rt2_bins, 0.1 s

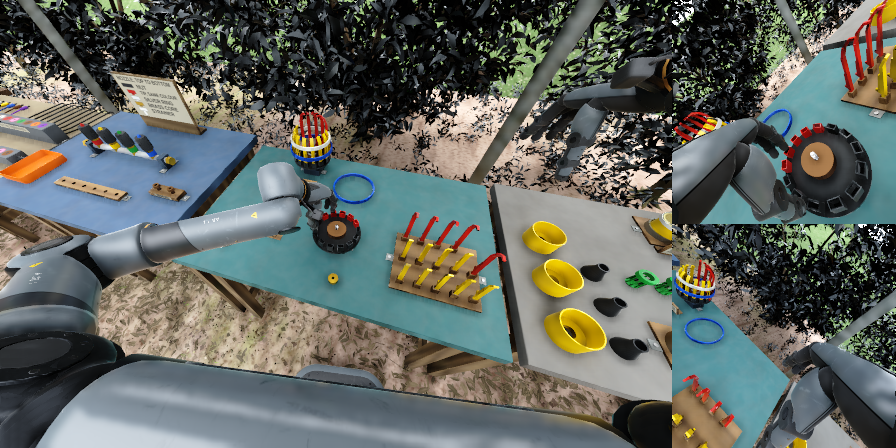R 511 -328 380, 0 0 -100, 100 0 0, 96, tips 17 -13 122, 29 106 123, 6 107 125, -18 107 121. L 526 94 125, 0 -1 -100, -90 44 0, 67, tips 17 -5 123, 27 -89 125, 6 -88 124, -13 -41 61. Base. Camera 124 8 618, 61 7 -79, 11 -99 0

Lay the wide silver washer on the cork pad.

0 128 128 128 128 128 128 0 128 128 128 128 128 128 128 128 128 128 128 128 129 136 126 128 128 128 71 128 128 128 128 128 128 128 127 128 128 128 128 128 128 128
